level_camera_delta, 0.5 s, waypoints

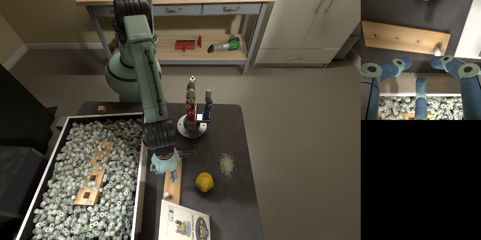R -73 651 241, -1 100 -4, -43 -4 -90, 35, tips 0 -25 147, 22 13 147, -22 13 146. Base. Camera 802, -4 81 59, 100 5 0

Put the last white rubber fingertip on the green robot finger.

R479568445498492500500i500500500m500500500
